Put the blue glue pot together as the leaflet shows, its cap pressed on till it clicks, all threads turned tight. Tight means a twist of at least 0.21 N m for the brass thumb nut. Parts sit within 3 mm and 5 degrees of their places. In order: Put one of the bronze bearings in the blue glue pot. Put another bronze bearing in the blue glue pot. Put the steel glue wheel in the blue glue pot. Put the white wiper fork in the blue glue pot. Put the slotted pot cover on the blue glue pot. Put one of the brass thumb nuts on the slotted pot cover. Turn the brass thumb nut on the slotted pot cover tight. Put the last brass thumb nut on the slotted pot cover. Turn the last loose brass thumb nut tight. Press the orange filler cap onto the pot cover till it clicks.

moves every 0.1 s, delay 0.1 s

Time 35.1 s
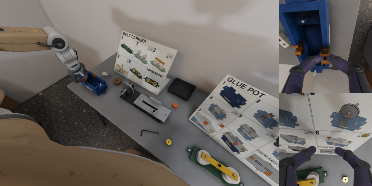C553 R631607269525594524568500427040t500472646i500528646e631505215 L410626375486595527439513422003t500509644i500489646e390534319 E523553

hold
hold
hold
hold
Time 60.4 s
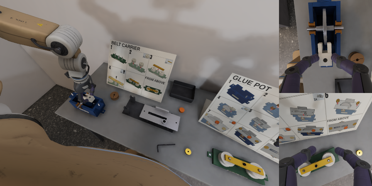C553 R631607269525594524569500427040t500472646i500528646e631505215 L434616334484599506538500592022t500519645i500480646e400521324 E523553

hold
L499502501
L498507502500501500500
L498513502499501501500e506505505
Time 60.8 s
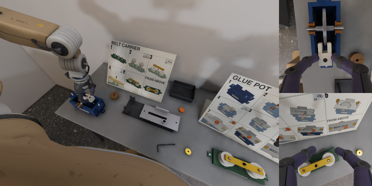C553 R631607269525594524569500427040t500472646i500528646e631505215 L434618334484599506538500592022t500519645i500480646e400522324 E523553

L499517501e507507506
L499516500e505508505
L499511499e502506503
L499505499
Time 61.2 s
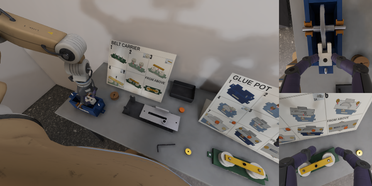C553 R631607269525594524569500427040t500472646i500528646e631505215 L433624335483598505539502592022t500519645i500480646e402525326 E523553

hold
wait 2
L500499499
L500500499
L500501499
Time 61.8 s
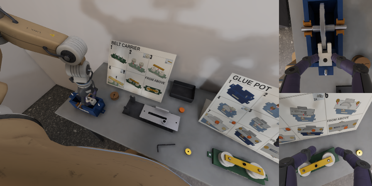C553 R631607269525594524569500427040t500472646i500528646e631505215 L434625335483598505539501592022t500519645i500480646e403525326 E523553

L499502499
L499503499
L500503499
L500504499
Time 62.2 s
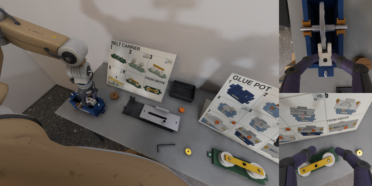C553 R631607269525594524569500427040t500472646i500528646e631505215 L433627335483598505539501592022t500519645i500480646e403526327 E523553

L500504499
L500504499e499507501
L499503499e497509500
L499503499
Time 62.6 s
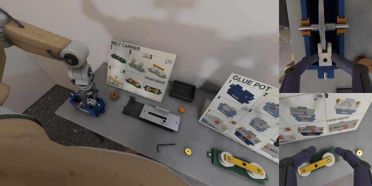C553 R631607269525594524569500427040t500472646i500528646e631505215 L434629335484598505539501592022t500519645i500480646e402529327 E523553

L499503499
L500503499
hold
hold
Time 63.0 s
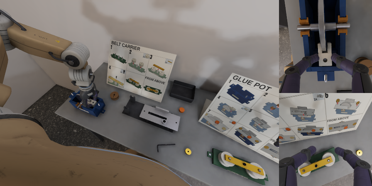C553 R631607269525594524569500427040t500472646i500528646e631505215 L433630335483598505539501592022t500519645i500480646e403530327 E523553

hold
Lt500492498i500512496
Lt500499500i500501500
Lt500502500i500498500
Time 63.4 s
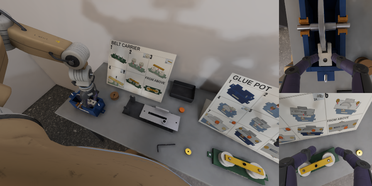C553 R631607269525594524569500427040t500472646i500528646e631505215 L434630335483598505539501592023t500520646i500480646e403530327 E523553

Lt500504500i500496500
hold
hold
hold
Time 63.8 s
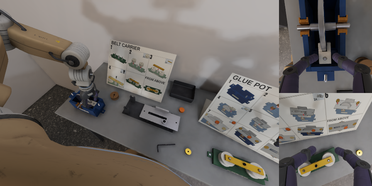C553 R631607269525594524569500427040t500472646i500528646e631505215 L434630335483598505539501592030t500523646i500476646e403530327 E523553

Lt500501500
hold
Lt500502500
hold
Lt500502500
hold
hold
hold
L499499500
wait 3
L500494500t500503501
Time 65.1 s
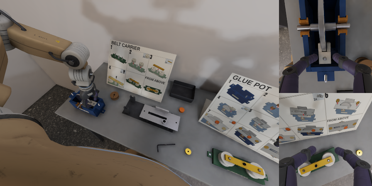C553 R631607269525594524569500427040t500472646i500528646e631505215 L433630335483598505539501592031t500523645i500476646e403530327 E523553

L500487499
L501477499
L505471498501500499500t500496500i500504500
L516471497502500497500
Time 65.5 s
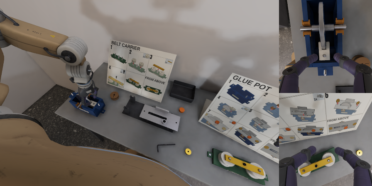C553 R631607269525594524569500427040t500472646i500528646e631505215 L435622335484599507539500592032t500525646i500476646e401525326 E523553

L528476496504500496500t500498500i500501500
L544485495505501495500t500496499i500506498
L556493494505501493500t500499500i500501500
L562499494504501491500t500494499i500508498e545496515
